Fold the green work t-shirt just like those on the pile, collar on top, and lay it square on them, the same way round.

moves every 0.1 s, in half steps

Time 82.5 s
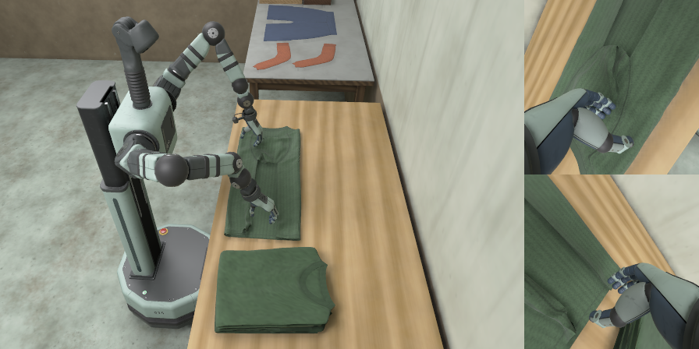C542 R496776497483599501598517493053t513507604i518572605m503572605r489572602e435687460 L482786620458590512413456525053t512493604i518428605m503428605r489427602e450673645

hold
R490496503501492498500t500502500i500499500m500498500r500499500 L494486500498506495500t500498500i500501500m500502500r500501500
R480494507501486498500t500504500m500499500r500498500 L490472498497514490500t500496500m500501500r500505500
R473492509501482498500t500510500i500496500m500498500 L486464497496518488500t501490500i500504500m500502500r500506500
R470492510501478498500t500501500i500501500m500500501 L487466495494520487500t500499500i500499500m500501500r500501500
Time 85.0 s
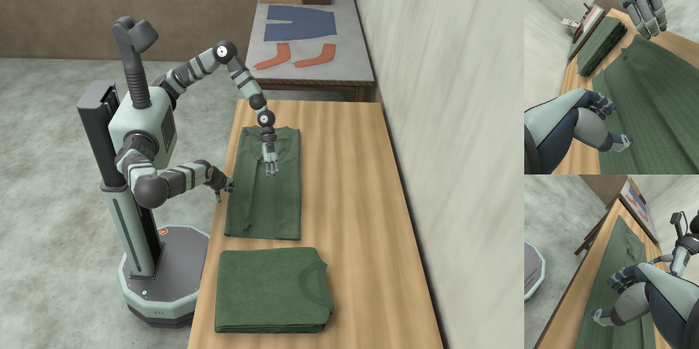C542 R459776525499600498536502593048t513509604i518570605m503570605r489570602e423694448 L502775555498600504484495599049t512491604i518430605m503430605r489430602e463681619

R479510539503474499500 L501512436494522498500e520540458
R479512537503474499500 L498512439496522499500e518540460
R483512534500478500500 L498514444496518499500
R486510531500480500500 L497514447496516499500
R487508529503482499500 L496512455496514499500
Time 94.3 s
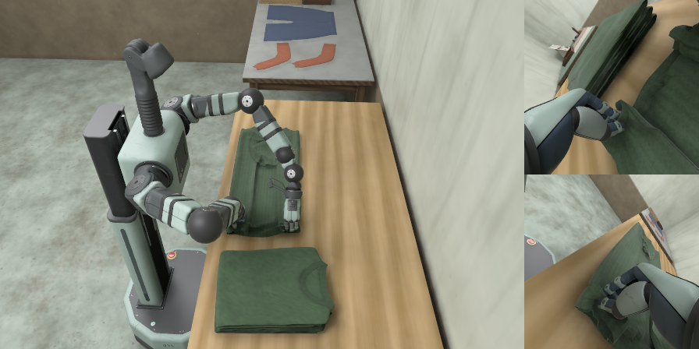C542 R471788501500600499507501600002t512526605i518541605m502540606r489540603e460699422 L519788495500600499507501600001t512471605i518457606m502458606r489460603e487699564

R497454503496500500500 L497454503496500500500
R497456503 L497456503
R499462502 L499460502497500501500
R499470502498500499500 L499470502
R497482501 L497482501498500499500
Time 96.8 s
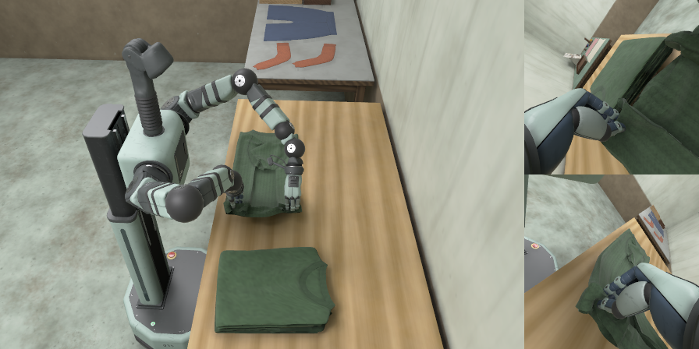C542 R471763501499600493507507599002t511526605i518540605m502540606r489540603e448679423 L519763496500600493507507599001t512471605i518457606m502458606r489460603e481683572

R497434507494500500500 L498432506496500500500
R499432508494500500500 L497432507496500500500
R499432508493500502500 L498432510494500500500
R498432510493500502500 L498432510493500502500e491486529
R498434510493500502500 L498434510493500502500
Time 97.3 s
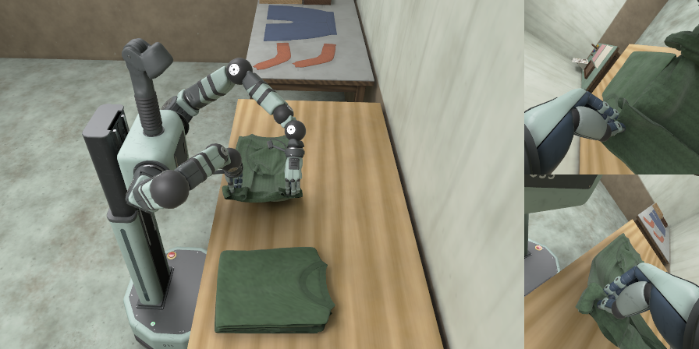C542 R471744503499599487507513599002t511526605i518540605m502540606r489540603e441670426 L519744497499599488507513599001t512471605i518457606m502458606r489460603e477677578

R498436510494500500500 L500436511493500502500
R498440510494500500500e488482515 L500440511494500500500
R498444510494500500500 L499442508494500500500
R498450510496500500500 L499448508494500500500
R498454510496500500500 L498454510496500500500
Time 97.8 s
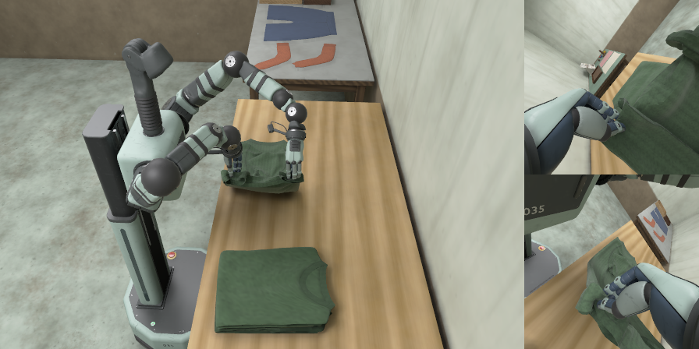C542 R471729505499598482507518598002t512525605i518540605m502540606r489540603e436665430 L520729499499598482507518598001t512471605i518457606m502458606r489460603e474673583

R499460508496500500500 L496460509496500500500
R500468506496500500500 L497468507
R499482504 L499480504498500499500
hold
hold
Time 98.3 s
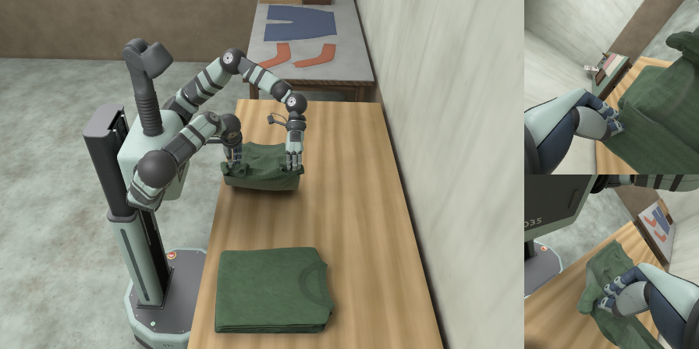C542 R472722506499598479507521598001t512526605i518540605m502540606r489540603e435662433 L520722500499598479507521598001t512471605i518457606m502458606r489460603e473672585

hold
R497498501
hold
R497500503 L497502501
R498512506 L498512506498500499500
R499524508497500501500 L499524508497500501500
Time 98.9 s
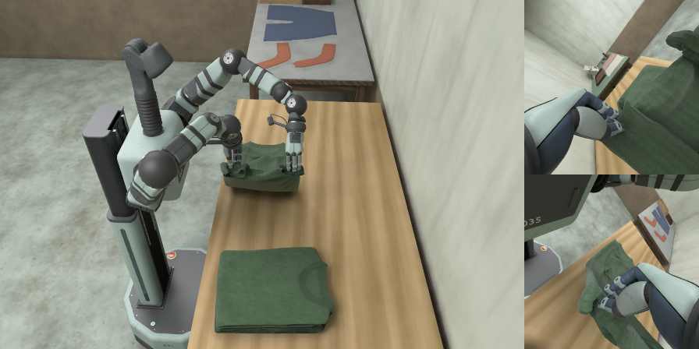C542 R472724507498598479507521598001t512526605i518540605m502540606r489540603e435662433 L520724501499598479507521597001t512471605i518457606m502458606r489460603e473672585

R500534511496500500500 L499532513496500500500
R499538513496500500500 L499538513
R498536512 L498536512496500500500
R496530509498500499500 L496528509
R498516506498500499500 L498514506
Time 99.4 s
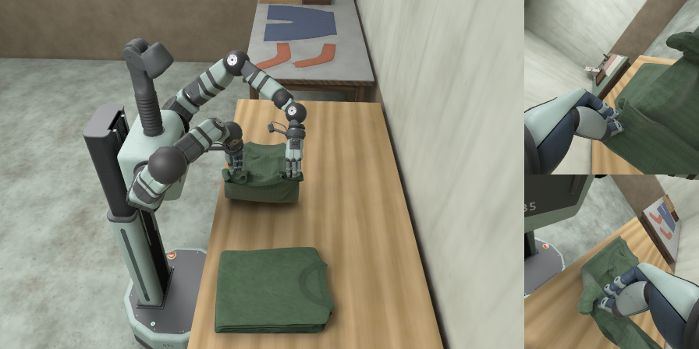C542 R472732509498597477507524597001t512526605i518540605m502540606r489540603e440662436 L520732503498597476507524597001t512471605i518457606m502458606r489460603e475675588

R497504501
L497500501
hold
hold
hold
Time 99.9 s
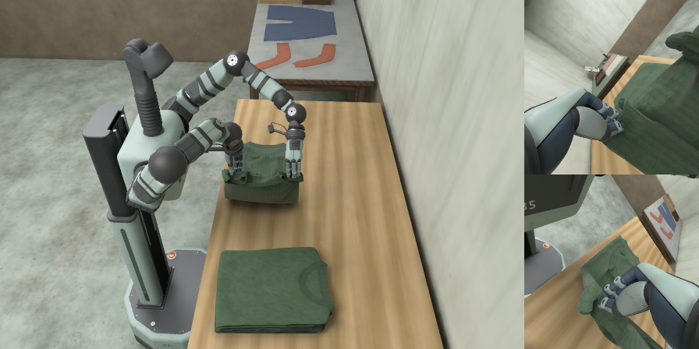C542 R472733509498597476507524597001t512526605i518540605m502540606r489540603e440662437 L520733503498597476507524597001t512471605i518457606m502458606r489460603e475675588

hold
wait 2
B500502500
B500510500
B499523500
B499537501
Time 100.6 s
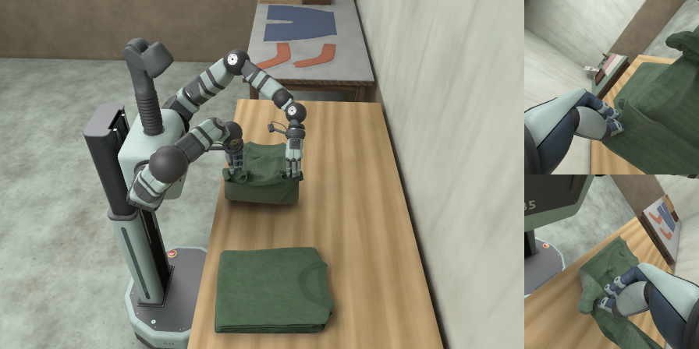C542 R472733512498597477507523597001t512526605i518540605m502540606r489540603e440662441 L520733506498597477507523597001t512471605i518457606m502458606r489460603e476675593

B499548501
B499556501
B498561501
B498563502
B498560501
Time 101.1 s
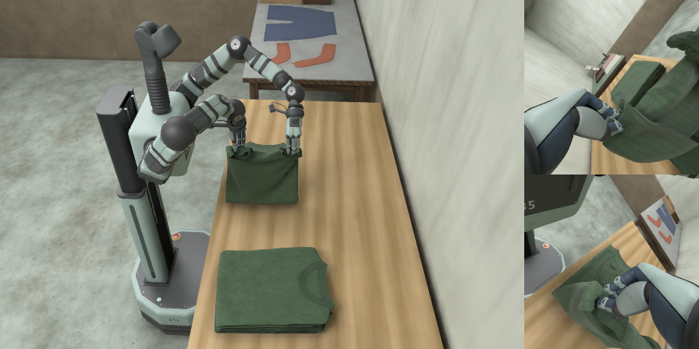C542 R473733540498597476506524597001t512526605i518540605m502540606r489540603e442662470 L521733535498597476507524597001t512471605i518457606m502458606r489460603e477675622

B498555501
B499546501
B499536501
B499523501
B500510500
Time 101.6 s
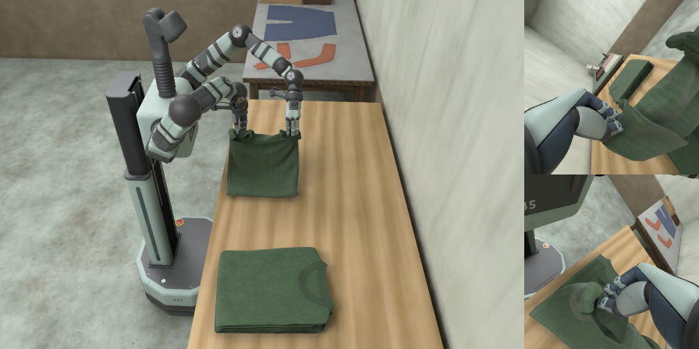C542 R474733567498597476506524597001t512526605i518540605m502540606r489540603e443662493 L522733562498597475506525597001t512471605i518457606m502458606r489460603e477675645

hold
hold
hold
hold
hold
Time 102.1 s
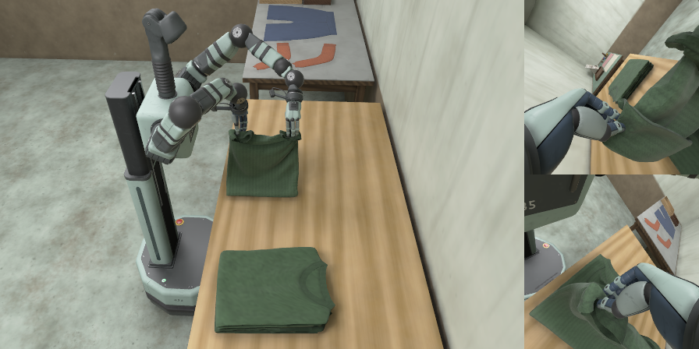C542 R474733566498597476506524597001t512526605i518540605m502540606r489540603e443662493 L522733560498597476507524597001t512471605i518457606m502458606r489460603e477675645

hold
L498498499
hold
hold
hold
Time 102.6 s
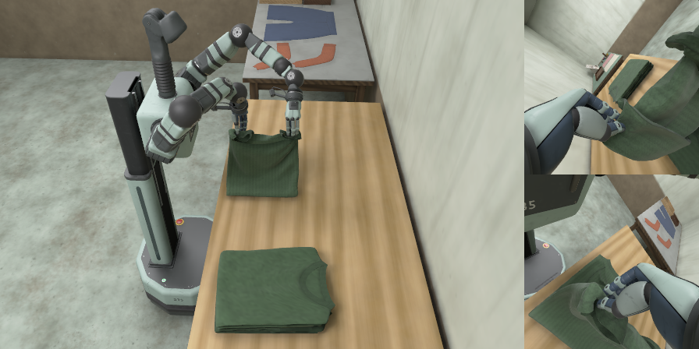C542 R474733566498597476506524597001t512526605i518540605m502540606r489540603e443662493 L523733561498597476506524597001t512471605i518457606m502458606r489460603e477675645

hold
hold
hold
R498504512498500499500 L499504515498500499500
R498510527496500500500 L498510527496500500500
R498516538494500500500 L500516539491500501500
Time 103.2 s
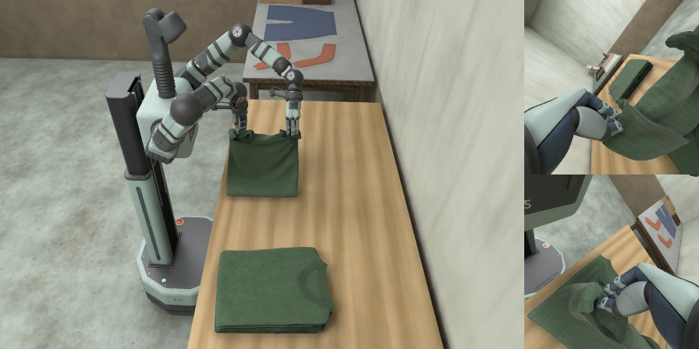C542 R474734568498597475506525597001t512526605i518540605m502540606r489540603e445661496 L523734563498597475506525597001t512471605i518457606m502458606r489460603e477676648

R499520542494500500500 L501520543491500501500
R498524544493500502500 L502524546491500501500
R497528546493502502500 L499528547491500501500
R499532547492502499500 L501534548489500500500
R497538546492500499500 L501538548489500500500
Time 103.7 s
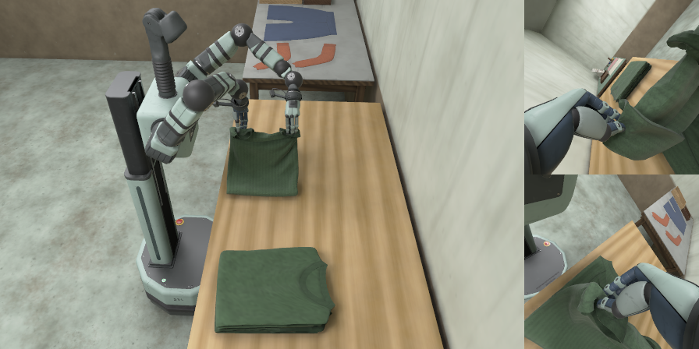C542 R474741580498595468507532595001t512526605i518540605m502540606r489539603e452659511 L523741575498594466506534594001t512471605i518457606m502458606r489460603e477681658

R498542544491500501500 L501542548489502502500
R499546542493500502500 L500546545489502502500
R501552541494500500500 L501552541489500500500
R498558538494500500500 L501556541489500500500
R498560533494500500500 L501558537489500500500
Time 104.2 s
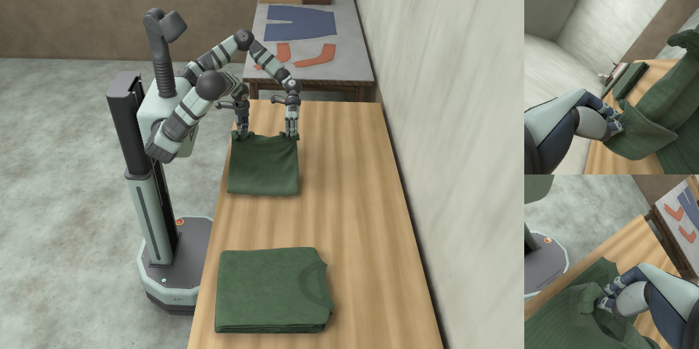C542 R474752590497592462506538592001t512526605i518540605m502540606r489539603e459663529 L524752585497590457507543590001t512470605i518457606m502457606r489460603e479691667

R499560530494500500500 L500560534489500500500
R499560525494500500500e531536553 L500560528489500500500
R498560521494500500500 L500560523491500501500
R498558516496500500500 L499558519493500502500
R499554515496500500500 L500556517494498500500
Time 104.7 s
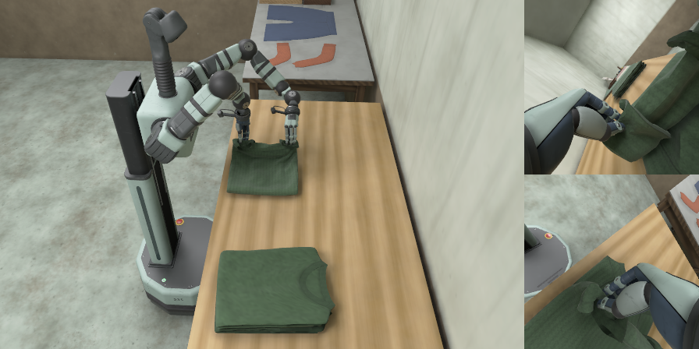C542 R475770598497590456506544590001t512526605i518540605m502540606r489539603e466671543 L524770594496586448506552585001t512470605i518457606m502457606r489460603e481704672

R497550514 L499552515494498500500
R498546510496500499500 L498548512494500500500
R497540507 L499542508
R499534504498500499500 L500534506497500501500
R497518501 L499518502
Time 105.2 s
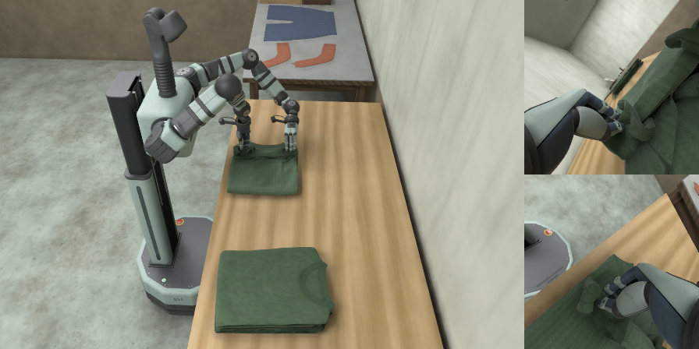C542 R475781601497589454506547588001t512526605i518540605m502540606r489539603e469678551 L524781597496583445506555583001t512470605i518457606m502457606r489460603e483715672

R498506499 L496506499
hold
hold
hold
hold
R498498495 L499498497
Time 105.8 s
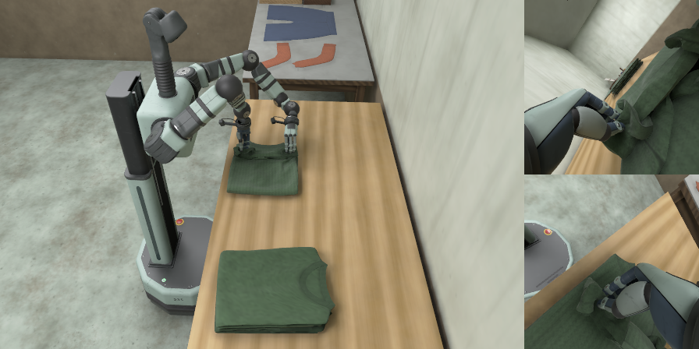C542 R475783601497588453506547588001t512526605i518540605m502540606r489539602e469679552 L524783597496583444506556583001t512470605i518457606m502457606r489460603e483715672

hold
hold
L497498497
hold
hold
hold
hold
hold
hold
hold
hold
hold
hold
hold
hold
hold
R499498497
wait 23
R496504499502500501500 L498504499503500499500
